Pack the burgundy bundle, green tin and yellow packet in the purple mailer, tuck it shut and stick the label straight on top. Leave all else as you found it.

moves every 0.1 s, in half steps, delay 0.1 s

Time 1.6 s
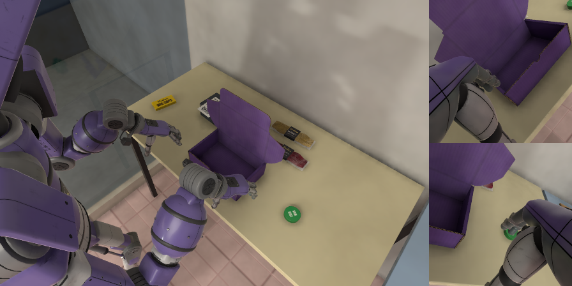C552 R511687340500600500590500544096t515488623i521606624m504606625r487607622e457674271 L452686387500600500410500455096t515512623i521394624m504394625r487393622e369680375

hold
L502500502
L511504504e505498517
L526508510e511492543
L540514518498498498500e518486570
L548520532496494501500e524474593
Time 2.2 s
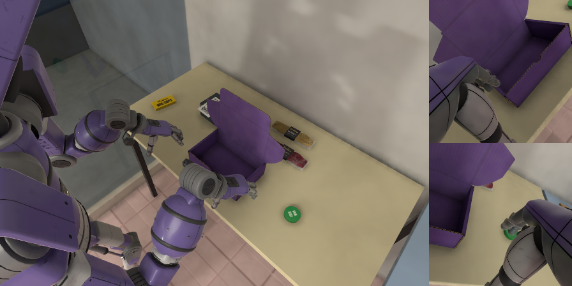C552 R511687340500600500590500544096t515488623i521606624m504606625r487607622e456674271 L455687388500600500410500455096t515512623i521394624m504394625r487393622e370679379

L550526552496488503500e529462609
L548524577498478502500e529444619
L538526601499470504500e522430618
L526516625500462502500e515418613
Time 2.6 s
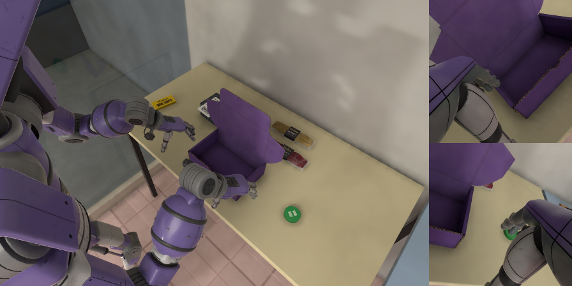C552 R511687340500600500590500544096t515488623i521606624m504606625r487607622e457674271 L466693401498600498416497445096t515512623i521394624m504394625r487393622e377667407

L511506644502456502500e508410602
L496494651504452499500e499412585
L487482638503456495500e493422564
L481482615503462495500e490436546
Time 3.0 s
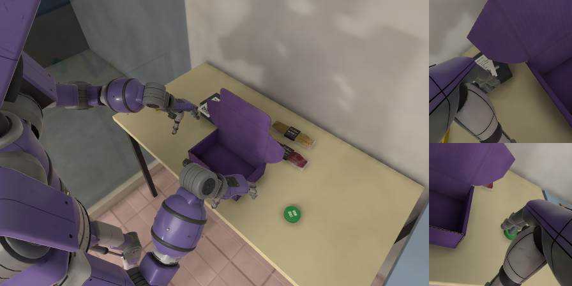C552 R511687340500600500590500544096t515488623i521606624m504606625r487607622e456674271 L467693430497600499438498422096t515512623i521394624m504394625r487393622e378650425

L484484582503472495500e491454530
L491490542502486498500e494476513
hold
hold
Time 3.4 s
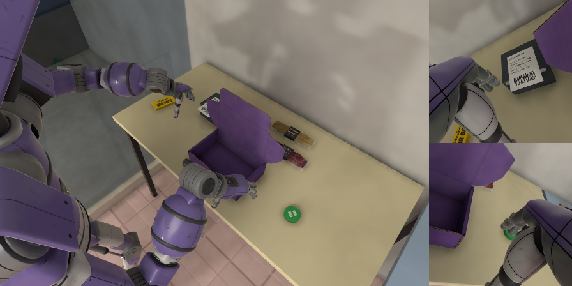C552 R511687340500600500590500544096t515488623i521606624m504606625r487607622e456674271 L465691445500600500452500412096t515512623i521394624m504394625r487393622e377643429

hold
hold
R524504474500486500500t500505501i500495501m500495500r500495500
R548506447500472500500t500510501i500490501m500489500r500489500
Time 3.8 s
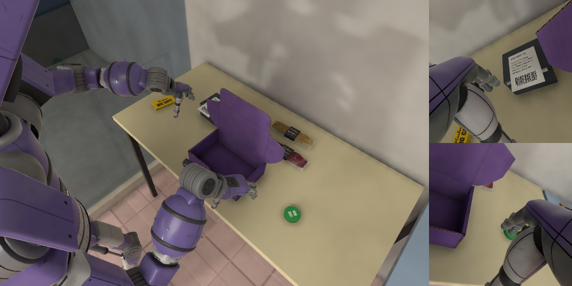C552 R513687338500600500588500548096t515489623i521604625m504605625r488605622e457673269 L465691445500600500452500412096t515512623i521394624m504394625r487393622e377643429

R559506433500468500500t500507502i500496501m500496500r500494500
R559506433500466500500t500521503i500489502m500493501r500494500
R558506435500466500500t500503500i500496500m500496500
R558506435500468500500t500509501i500495501
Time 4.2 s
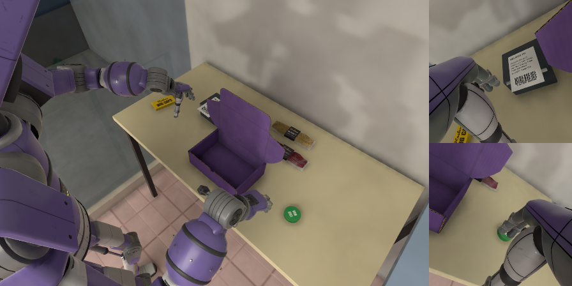C552 R524688326500600499575500566075t515505627i521593627m504597626r488596622e462669258 L465691445500600500452500412096t515512623i521394624m504394625r487393622e377643429

R559508433502468500500t501523498i499487500m500492499
R560508435502468500500t500495498i500502499m500500499
R560506435500466500500t500502499i500498499m500497500
R555504440500470500500t500483498i501509498m500504500
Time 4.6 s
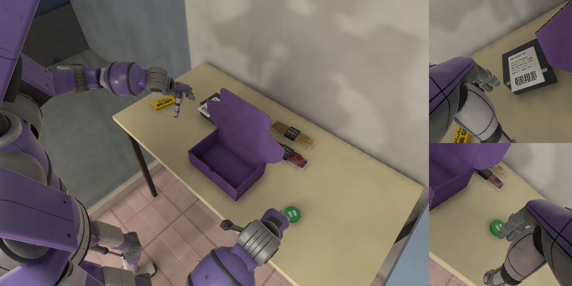C552 R536690312500600500557500582064t515512626i521588626m504592625r488595622e467662248 L465691445500600500452500412096t515512623i521394624m504394625r487393622e377643429

R532502462502482500500t500490499i500505499
hold
R500502498
hold
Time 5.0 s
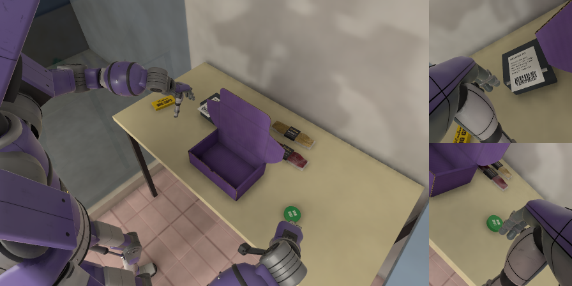C552 R542690305500600501548499588079t515500625i521594625m504594625r488595622e471657245 L465691445500600500452500412096t515512623i521394624m504394625r487393622e377643429

R500500502 L500498500
R500498502 L500496500
R500496500e506512499 L500496502e499504508
Re510520496 L500498502500500498500e500512512
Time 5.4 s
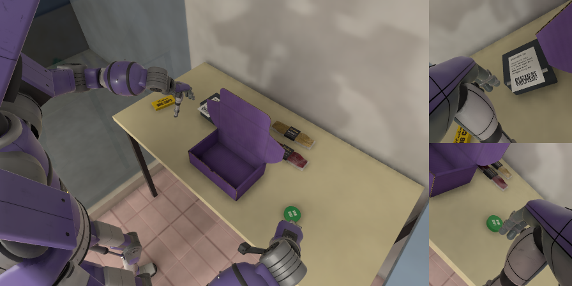C552 R542690305500600501548499588080t515499624i521594625m504594625r488595622e472657245 L465690445500600500452500412096t515512623i521394624m504394625r487393622e377643429

Re513526494 L500500500e500518514
R502490502500500498500e517524491 Le503518516
Re517530491 Le505522517
Re519534493 Le507526519
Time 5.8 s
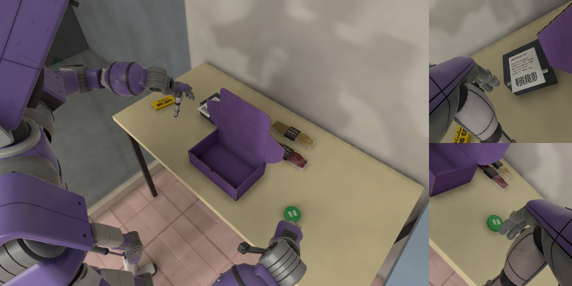C552 R542690305500600500548500588080t515499624i521594625m504594625r488595622e473662244 L465690445500600500452500412096t515512623i521394624m504394625r487393622e377646431

Re521534492 Le507528519
Re521534494 Le509530517
Re522534496 Le509530515
R500500500e522532496 L500500500e511530514
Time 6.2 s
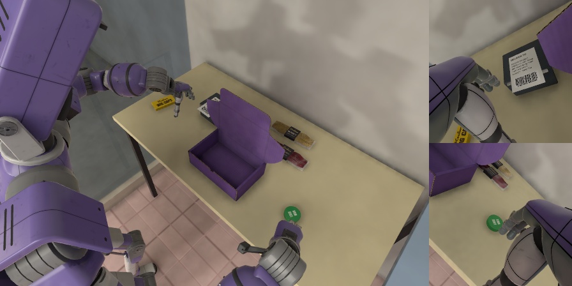C552 R542690306500600500548500588080t515499624i521594625m504594625r488595622e479671242 L465690445501600500452500412096t515512623i521394624m504394625r487393622e379654436

Re520530497 Le510530512
Re518526499 L500500500e510526510
R502500500e514522502 Le510522508
Re512518500 Le509520507
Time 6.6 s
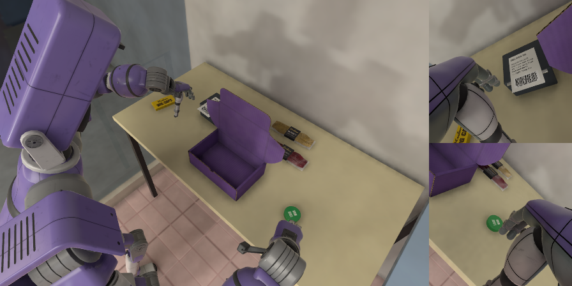C552 R542690305500600500548500588080t515499624i521594625m504594625r488595622e482677242 L465690445501600500452500412096t515512623i521394624m504394625r487393622e380660438

R500502500 L500502500
L500504500500500502500
hold
hold
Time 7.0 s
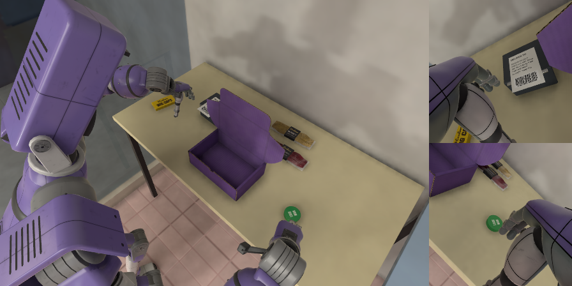C552 R542690305500600500548500588080t515499624i521594625m504594625r488595622e483678242 L465690445500600500452500412096t515512623i521394624m504394625r487393622e381661439

hold
hold
hold
B501499503
L500500500 B502495508
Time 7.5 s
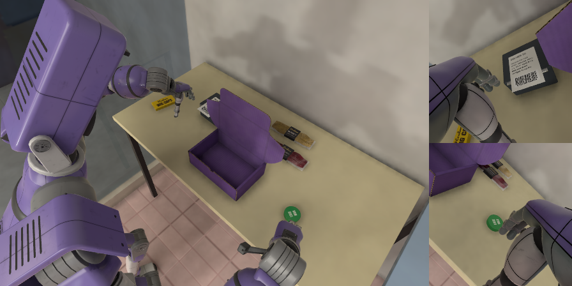C552 R542690305500600500548500588080t515499624i521594625m504594625r488595622e483678242 L465691445500600500452500412096t515512623i521394624m504394625r487393622e381661439

B503491515
B505487522
B507483529
B509480536
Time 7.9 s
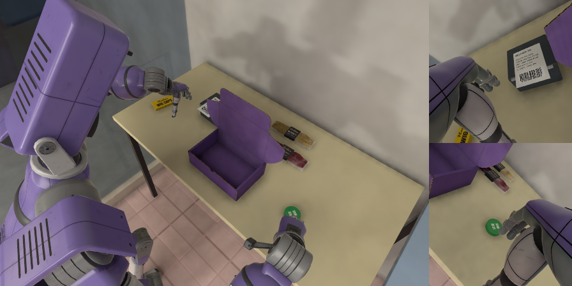C552 R545690310500600500543500590080t515499624i521594625m504594625r488595622e489678243 L462690445500600500456500410096t515512623i521394624m504394625r487393622e379661435

B510477542
B511473547
B512471551
B514468556
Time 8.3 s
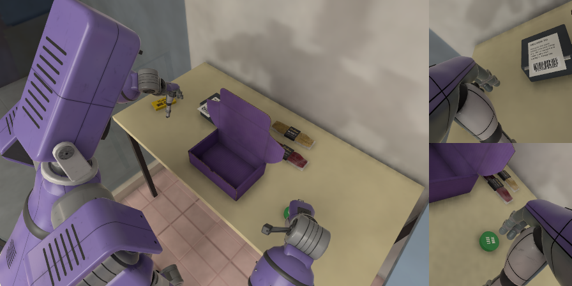C552 R555690323500600500530500596080t515499624i521594625m504594625r488595622e510678249 L452690445500600500470500405096t515512623i521394624m504394625r487393622e371661422

B516466560
B516465562
B517464565
B517462567
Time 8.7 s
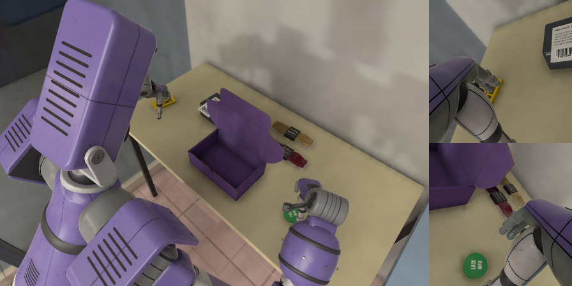C552 R563691340500600500514500599080t515499624i521594625m504594625r488595622e528678258 L443691444500600500486500401096t515512623i521394624m504394625r487393622e367661410

B518461570
B518462569
B518462569
B517462567
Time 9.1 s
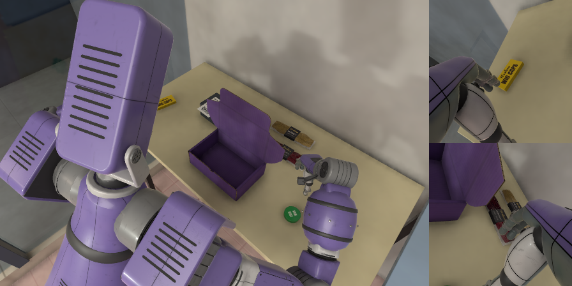C552 R570691365500600500492500600080t515499624i521594625m504594625r488595622e556678279 L429690439500600500508500400096t515512623i521394624m504394625r487393622e362661387

B516463566
B515466561
B515467558
B514469555
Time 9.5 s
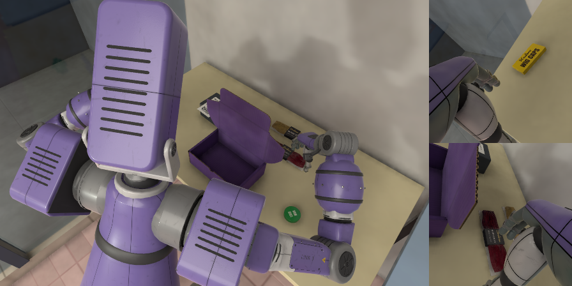C552 R571691385500600500473500596080t515499624i521594625m504594625r488595622e573678299 L419690432500600500526500404096t515512623i521394624m504394625r487393622e363661369

B513471551
B511474546
B509478539
B508482533
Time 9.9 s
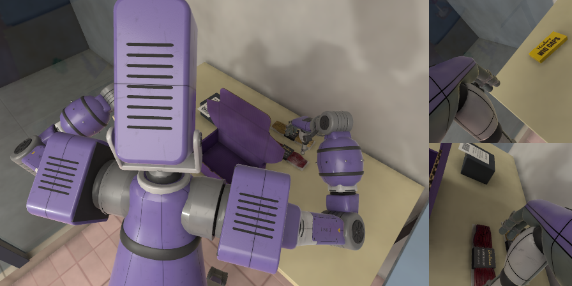C552 R570691400500600500462500592080t515499624i521594625m504594625r488595622e582678312 L413690427500600500538500408096t515512623i521394624m504394625r487393622e365661359

B507484527
B505488521
R500500500 B503492513
B501497506
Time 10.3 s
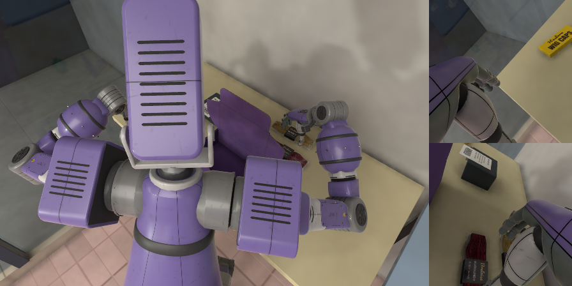C552 R569691408500600500455500589080t515499624i521594625m504594625r488595622e587678323 L410691424500600500545500411096t515512623i521394624m504394625r487393622e367661352

hold
hold
hold
hold
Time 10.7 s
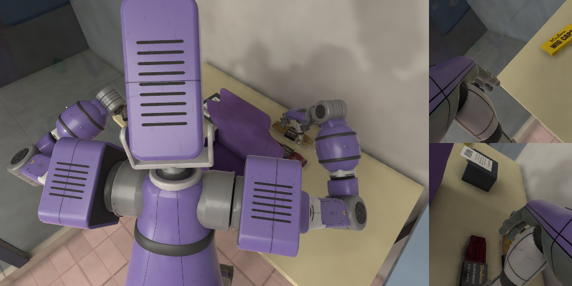C552 R568691408500600500454500589080t515499624i521594625m504594625r488595622e587678324 L409691424500600500545500411096t515512623i521394624m504394625r487393622e367661351

R500506502500484500500
R500510502500468500500
R503512504500462500500
R503512504500464500500
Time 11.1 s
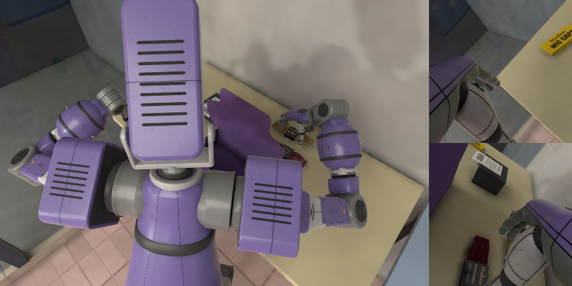C552 R568692409500600500442500581080t515499624i521594625m504594625r488595622e588677325 L409691424500600500545500411096t515512623i521394624m504394625r487393622e367661351

R503512504500464500500
R503512504500462500500
R503514504500462500500
R501514504500462500500
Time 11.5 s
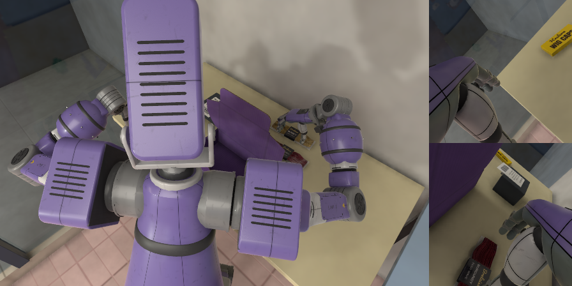C552 R569695410500600500420500559080t515499624i521594625m504594625r488595622e587675331 L409691424500600500545500411096t515512623i521394624m504394625r487393622e367661351

R501512504500462500500
R502512502500462500500
R502512502500462500500
R503514504500462500500
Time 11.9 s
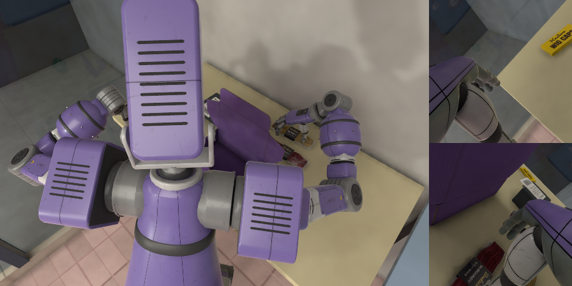C552 R569698410500600500406500535080t515499624i521594625m504594625r488595622e586673337 L409691424500600500545500411096t515512623i521394624m504394625r487393622e367661351

R501512504500464500500
R501512504500464498500e495482529
R500512502500462498500e499474529
R502512502500462500500e501472528
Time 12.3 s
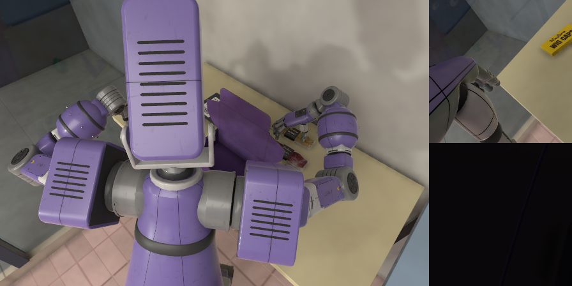C552 R569700411500600500400500507080t515499624i521594625m504594625r488595622e585669343 L409691424500600500545500411096t515512623i521394624m504394625r487393622e367661351

R503514504500462500500e499472529
R503514504500464500500e495474529
R503512504500464500500e491472532
R503512504500462500500e489472532
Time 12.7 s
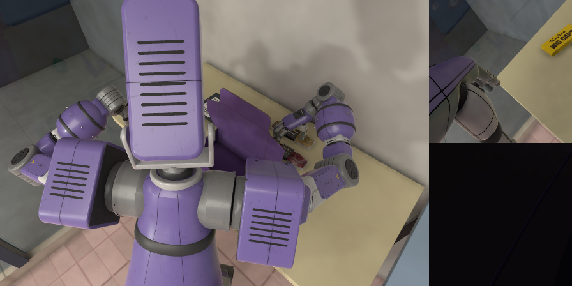C552 R570703412500600500401500483080t515499624i521594625m504594625r488595622e584665348 L409690424500600500545500411096t515512623i521394624m504394625r487393622e367661351

R502512502500462498500e489474532
R503512504500462498500e487476531
R501512504500462500500e483476531
R501512504500466500500e483480529
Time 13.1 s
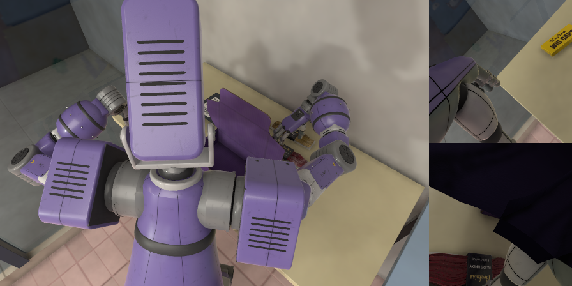C552 R570706412500600500412500453080t515499624i521594625m504594625r488595622e581658356 L409691424500600500545500411096t515512623i521394624m504394625r487393622e367661351

R500506502500478500500e489486516
hold
hold
hold
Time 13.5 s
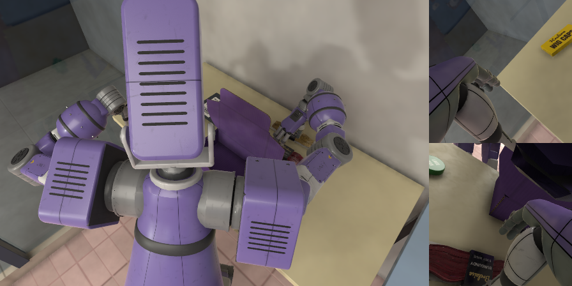C552 R570707412500600500417500445080t515499624i521594625m504594625r488595622e579656358 L409691424500600500545500411096t515512623i521394624m504394625r487393622e367661351

R502536500
R502570500
R502572500
R502552500
